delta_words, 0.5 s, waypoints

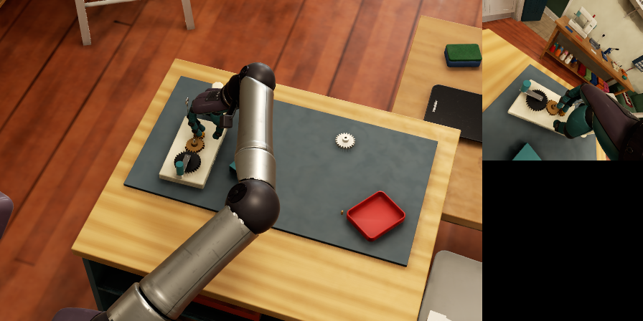R -78 1450 1184, 0 100 0, -92 0 39, 23, tips 15 27 125, 24 65 126, 6 66 125, -10 40 66, -21 39 60. Base. Camera 1555, 0 80 60, 100 0 0

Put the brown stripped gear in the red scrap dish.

R left 35 down 20 away 10 ccw 6 close 3t500502500i500499500m500500500r500500500l500499500 B500500500
